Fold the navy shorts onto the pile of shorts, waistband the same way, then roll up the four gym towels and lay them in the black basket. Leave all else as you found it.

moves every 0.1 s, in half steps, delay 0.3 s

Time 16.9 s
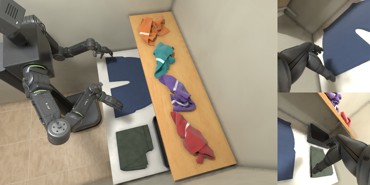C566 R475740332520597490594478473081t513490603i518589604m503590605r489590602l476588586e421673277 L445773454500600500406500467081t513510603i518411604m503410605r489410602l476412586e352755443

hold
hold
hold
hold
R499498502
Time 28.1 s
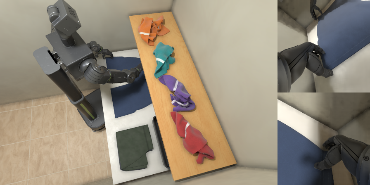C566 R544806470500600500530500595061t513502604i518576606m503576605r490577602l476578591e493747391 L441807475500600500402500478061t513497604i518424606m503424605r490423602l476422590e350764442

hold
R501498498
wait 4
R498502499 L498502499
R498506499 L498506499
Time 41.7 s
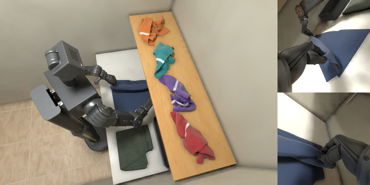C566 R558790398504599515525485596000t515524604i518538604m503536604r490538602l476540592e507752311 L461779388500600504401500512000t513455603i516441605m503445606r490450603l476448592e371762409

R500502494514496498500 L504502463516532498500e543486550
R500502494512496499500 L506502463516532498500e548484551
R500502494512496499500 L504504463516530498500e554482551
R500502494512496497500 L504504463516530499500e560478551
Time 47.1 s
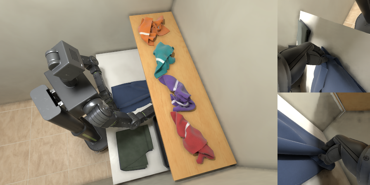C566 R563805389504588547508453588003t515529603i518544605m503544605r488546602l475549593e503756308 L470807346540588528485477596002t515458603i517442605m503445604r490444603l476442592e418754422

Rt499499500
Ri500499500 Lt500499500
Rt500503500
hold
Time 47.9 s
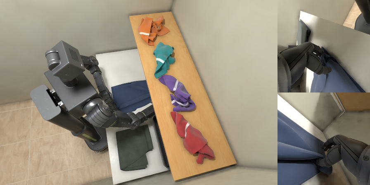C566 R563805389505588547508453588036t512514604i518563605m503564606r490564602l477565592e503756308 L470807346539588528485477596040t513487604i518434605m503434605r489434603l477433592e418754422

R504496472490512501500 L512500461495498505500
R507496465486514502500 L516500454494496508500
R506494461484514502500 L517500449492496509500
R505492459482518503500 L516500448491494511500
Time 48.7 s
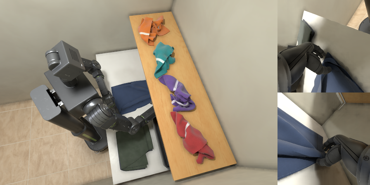C566 R565805381507593536519463591035t512515605i518563605m503564606r490564602l477565592e502757300 L473807336532591524483480597040t513487604i518434605m503434605r489434603l477433592e423756414

R485456475485524506500 L510470478485492515500
R484454480487522506500 L508464485487492514500
R485454483489520505500 L506462492489494512500
R487460489490516503500 L505466495490496509500
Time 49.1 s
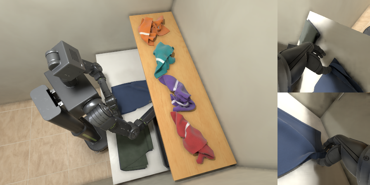C566 R564801375509597524533475591035t512515605i518563605m503564606r490564602l477565592e502756292 L476806329524595519480486597040t513487604i518434605m503434605r489434603l477433592e427757409

R488468493492512502500 L502472499493496506500
R491478496 L502480499
L500488500499498502500
R496494499
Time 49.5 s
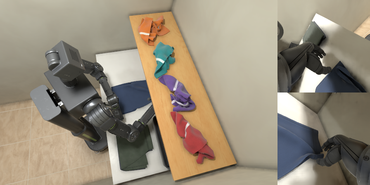C566 R562794372508598517543481588035t512515604i518563605m503564606r490564602l477565592e501756288 L477800328517598513478490597040t513487604i518434605m503434605r489434603l477433592e429756409

L498498501
hold
hold
hold
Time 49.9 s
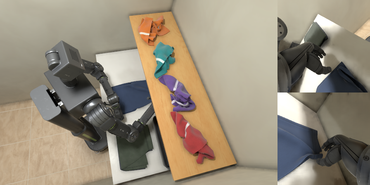C566 R561792372508598516545482587035t512515605i518563605m503564606r490564602l477565592e500756288 L477798328515598513477491597040t513487604i518434605m503434605r489434603l477433592e430756409

hold
R494498502 L496500501
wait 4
R493498504500502500500t500494500i500506500m500505500r500506500l500504500 L501494516498492501500t500506500i500494500m500494500r500494500l500494500
R486498508498502501500t500489500i500511500m500511500r500511500l500510500 L504488534496484501500t500511500i500489500m500489500r500488500l500489498
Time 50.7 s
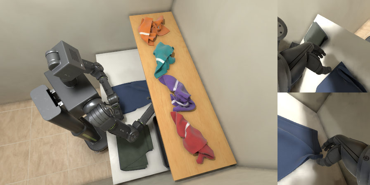C566 R561792372508598516545483588035t512515605i518563605m503564606r490564602l477565592e500757288 L477798328515598513477491597040t513487604i518434605m503434605r489434603l477433592e430756409

R475498515496504501500t500484500i500516500m500516500r500516500l500513499 L510480557494474502500t500516500i500484500m500484500r500484499l500486496
R469500521496504501500t500482500i500517500m500517500r500516500l500513496 L513474573492466502500t500517499i500486500m500483500r500486499l500487495
R466500526496504501500t500484499i500515499m500516500r500514500l500511495 L516472585490460503500t500514499i500490500m500487500r500487499l500490495
R466500526497504503500m500510499r500508500l500509495 L517472589490458503500i500493499
R468500526497506503500i500504499r500506500l500504498 L518476593490456503500r500495500
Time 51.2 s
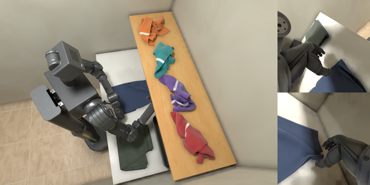C566 R559792373508599515546483587056t512506605i518574605m503574606r490574602l477575591e500757288 L478797332513598512470492595061t512497605i518423605m503424605r489423603l477422590e427756412

R468500526497506503500 L520480592490456503500
R470500527494506502500 L520486594490456503500
R471500529494504502500 L521492596492456502500
R473500530494504502500l500501500 L522496598494456502500
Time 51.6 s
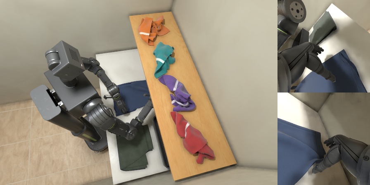C566 R554792377507599513549486586081t512490603i518589604m503589605r490588602l477587586e497759291 L481793346509599509450497586081t513510603i518412605m503411605r489410602l477415587e420755420

R475500530497504503500 L522498598496456499500
R480502531497506503500l500501499 L522498598498456499500
R482502532497506503500 L524500599498456501500
R485502533496506501500 L524500599498456501500
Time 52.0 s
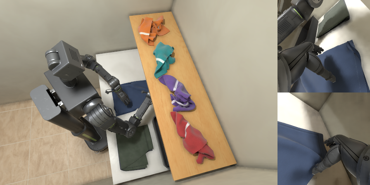C566 R550793382506599509551489585081t512490603i518589604m503590605r490590602l477587586e496761296 L485791361506600506430500572081t512511603i518411604m503411605r489410602l477415587e413754426

R485502533496504501500l500499501 L526500599498456501500
R485502533496504501500l500499501 L525502601498456501500
R485502535496504501500 L527502601498456501500
R485502535497506503500l500501500 L527502603498456501500
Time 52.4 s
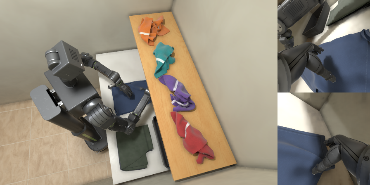C566 R547793387504600507554492584081t512490603i518589604m503590605r490590602l477587586e494761301 L489791377504600505415501552081t512511603i518411604m503411605r489410602l477415587e407752430

R485502535 L527502603498456499500
R487502535499506502500 L528504604498456499500l499498499
R485502535498506501500e503494532 L528506604499454498500e501492510
R485504535496506501500e508490529 L530508606500454500500
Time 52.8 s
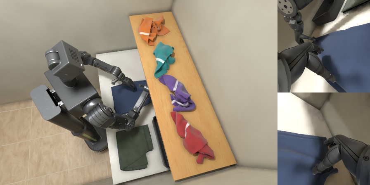C566 R545794392504600505556494583081t512490603i518589604m503590605r490590602l477586587e494761307 L494791393502600504405501530081t512511603i518411604m503411605r489410602l477414587e404751432

R485504535e514488527 L530508606498456501500
R487504535499504502500e518486526 L533508607498456501500
R487504535499506502500e522484525 L533510607498456501500
R487504535499506502500e524480526 L533510607498456501500
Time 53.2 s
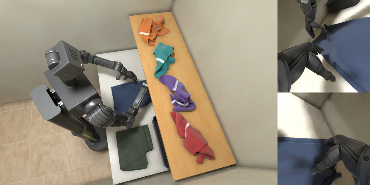C566 R543795398502600503559496581081t512490603i518589604m503590605r490590602l476588586e494761312 L498792410501600503400501505081t512511603i518411604m503411605r489410602l476413586e403750434

R487504535496506501500e526478526 L533512607498456501500
R488506532e522480527 L530512599499460498500
R489504528498504501500e518482526 L528512590500464500500
R492502523e512484521 L522510571500470500500
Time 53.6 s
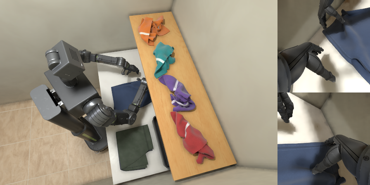C566 R541796404501600502561498579081t512490603i518589604m503590605r490590602l476588586e497758316 L504794427500600501402500481081t512511603i518411604m503411605r489410602l476412586e407749434

R492500515499502502500e511486516 L517506553500478500500
R496500507e510490512 L511504530
hold
L501500504502498499500
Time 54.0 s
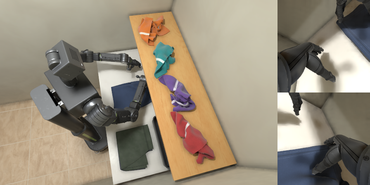C566 R539797409501600500563499578081t512490603i518589604m503590605r490590602l476588586e500756320 L509796443500600500408499461081t512511603i518411604m503411605r489410602l476412586e412748434

hold
hold
hold
hold
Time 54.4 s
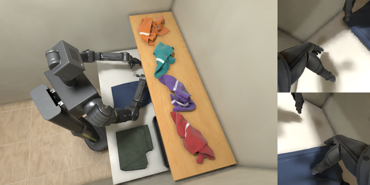C566 R539797411500600500563500577081t512490603i518589604m503590605r490590602l476588586e501755321 L511797447500600500410500456081t512511603i518411604m503411605r489410602l476412586e414747433

hold
R499498498 L501496496
hold
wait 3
R499498498 B498502496
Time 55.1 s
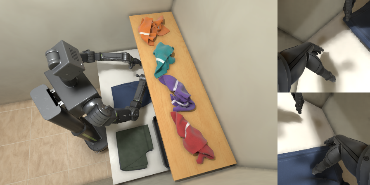C566 R539797411500600500563500577081t512490603i518589604m503590605r490590602l476588586e501755321 L511797446500600500410500456081t512511603i518411604m503411605r489410602l476412586e414747433

B492507486
B484514470
B477521455
B471528442
B466533433
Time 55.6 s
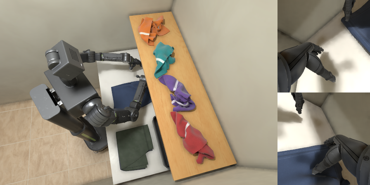C566 R539797407499600500565501576081t512490603i518589604m503590605r490590602l476588586e499754319 L512797444499600500409499458081t512511603i518411604m503411605r489410602l476412586e414747433

B463536427
B463536426
B464535428
R500500500 B467532435
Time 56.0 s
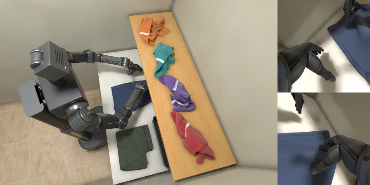C566 R533797386500600500577500563081t512490603i518589604m503590605r490590602l476588586e481755307 L512797427500600500403500474081t512511603i518411604m503411605r489410602l476412586e414748433

B472527445
B478520458
B486513473
B494505488
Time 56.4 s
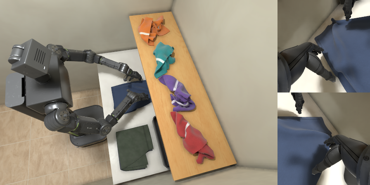C566 R521797364500600500588500547081t512490603i518589604m503590605r490590602l476588586e454754297 L509797408500600500400500494081t512511603i518411604m503411605r489410602l476412586e415747433

hold
hold
hold
hold
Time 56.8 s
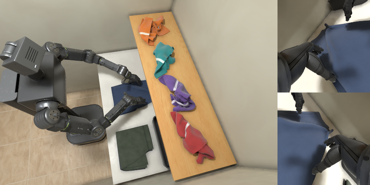C566 R516797358500600500591500541081t512490603i518589604m503590605r490590602l476588586e442754294 L507797402500600500400500501081t512511603i518411604m503411605r489410602l476412586e415747433

hold
hold
hold
R499500498 L499500498
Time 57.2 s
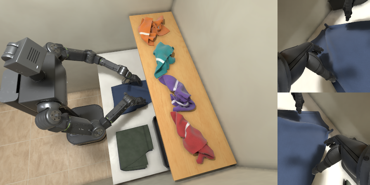C566 R517797357500600500591500541081t512490603i518589604m503590605r490590602l476588586e442755294 L507797402500600500400500500081t512511603i518411604m503411605r489410602l476412586e415747433

R498506499 L498506499
R498516499 L496516501
R498528501 L496528501
R498538501 L497538503500498500500
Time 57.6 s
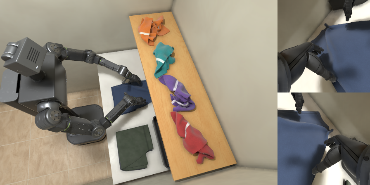C566 R517797357500600500591500541081t512490603i518589604m503590605r490590602l476588586e442754294 L508797402500600500400500500081t512511603i518411604m503411605r489410602l476412586e415747433

R498542501 L496544501
R498544501 L494544502
R498542501 L494542502
R498538501 L494538502
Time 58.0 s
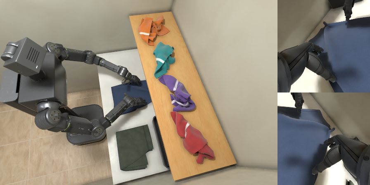C566 R517802357500600500591501541081t512490603i518589604m503590605r490590602l476588586e442755295 L507802402500600500400500500081t512511603i518411604m503411605r489410602l476412586e415748432

R498530501501498498500 L496530501
R498522501 L498522501
R498514499
R498506501500500500500
